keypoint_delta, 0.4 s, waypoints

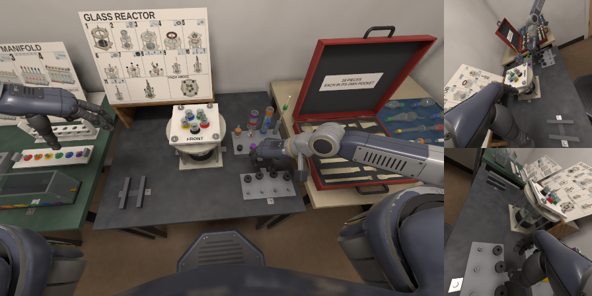R 145 548 277, 0 100 0, -90 0 43, 38, tips 15 21 125, 23 73 126, 6 73 126, -10 40 66, -21 39 59. L -322 322 241, 0 100 0, -86 0 -51, 96, tips 15 11 123, 24 -105 124, 6 -105 125, -10 -40 66, -22 -39 59. Base. Camera 616, 0 84 54, 100 0 0

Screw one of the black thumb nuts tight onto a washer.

R512538487501500500501500499t500500500i500500500m500500500r500499499l500500500 L500500501t500500500i500500501m500500500r500500499l500500500 B500500500
